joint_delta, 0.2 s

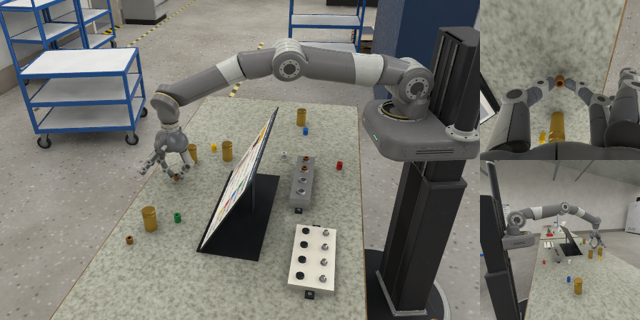R joints -3 72 -12 43 -9 77 -7, 813 -16 40, 0 0 -100, 94 -35 0, 15, tips 0 -21 175, 30 112 167, 0 18 178, -30 112 167. Torso joints 857. Base. Camera 616 1199 854, -2 -84 -54, -100 4 -2

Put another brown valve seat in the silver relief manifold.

R493419503624512449505486t500507497i500494504m500490496r500492505 B500500500
